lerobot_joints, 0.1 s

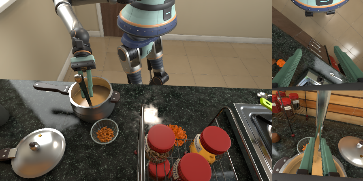R joints 100 137 -110 122 -143 26 47, 296 -634 1033, 76 -46 -45, -53 -85 -3, 14. L joints 137 5 -88 87 -43 97 -94, 282 -41 1258, 0 0 -100, 0 100 0, 80. Torso joints 391. Camera 660 -771 1480, -44 47 -76, 70 72 4
{"right_j1.pos": 99.8, "right_j2.pos": 137.0, "right_j3.pos": -109.9, "right_j4.pos": 122.0, "right_j5.pos": -142.7, "right_j6.pos": 26.2, "right_j7.pos": 47.3, "right_grip.pos": 18, "left_j1.pos": 137.2, "left_j2.pos": 5.1, "left_j3.pos": -87.6, "left_j4.pos": 87.2, "left_j5.pos": -43.1, "left_j6.pos": 97.3, "left_j7.pos": -93.6, "left_grip.pos": 100, "t1.pos": 390.7}

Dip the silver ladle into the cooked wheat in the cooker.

{"right_j1.pos": 99.8, "right_j2.pos": 136.9, "right_j3.pos": -110.0, "right_j4.pos": 121.9, "right_j5.pos": -142.7, "right_j6.pos": 26.2, "right_j7.pos": 47.3, "right_grip.pos": 33, "left_j1.pos": 137.2, "left_j2.pos": 5.1, "left_j3.pos": -87.6, "left_j4.pos": 87.2, "left_j5.pos": -43.1, "left_j6.pos": 97.3, "left_j7.pos": -93.6, "left_grip.pos": 100, "t1.pos": 390.8}
